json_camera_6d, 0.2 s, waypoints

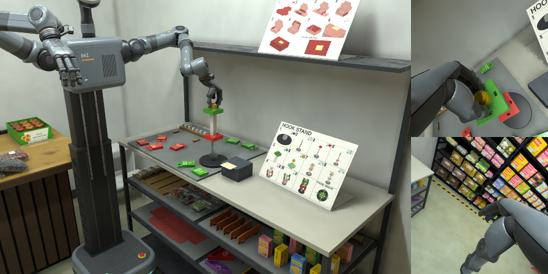R -462 -195 1152, 1 94 35, 67 25 -69, 96, tips 17 -13 122, 29 106 123, 6 107 125, -18 107 121. L 42 -169 1775, -9 96 25, -73 11 -68, 29, tips 17 -23 124, 25 -68 125, 6 -69 125, -13 -40 67. Base. Camera 806, -1 -94 -35
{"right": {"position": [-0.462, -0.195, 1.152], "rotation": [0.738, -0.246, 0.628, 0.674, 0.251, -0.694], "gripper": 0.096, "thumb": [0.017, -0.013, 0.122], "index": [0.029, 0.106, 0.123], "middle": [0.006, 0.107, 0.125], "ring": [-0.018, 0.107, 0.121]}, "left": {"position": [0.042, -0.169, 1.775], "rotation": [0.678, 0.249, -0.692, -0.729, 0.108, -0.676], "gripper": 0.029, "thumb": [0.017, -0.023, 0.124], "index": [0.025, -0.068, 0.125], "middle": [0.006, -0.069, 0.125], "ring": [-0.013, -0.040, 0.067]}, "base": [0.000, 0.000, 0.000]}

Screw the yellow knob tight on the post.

{"right": {"position": [-0.462, -0.195, 1.152], "rotation": [0.738, -0.246, 0.628, 0.674, 0.251, -0.694], "gripper": 0.096, "thumb": [0.017, -0.013, 0.122], "index": [0.029, 0.106, 0.124], "middle": [0.006, 0.107, 0.125], "ring": [-0.018, 0.107, 0.121]}, "left": {"position": [0.042, -0.169, 1.775], "rotation": [0.677, 0.250, -0.692, -0.730, 0.107, -0.675], "gripper": 0.014, "thumb": [0.017, -0.024, 0.124], "index": [0.025, -0.069, 0.125], "middle": [0.006, -0.068, 0.125], "ring": [-0.013, -0.040, 0.067]}, "base": [0.000, 0.000, 0.000]}
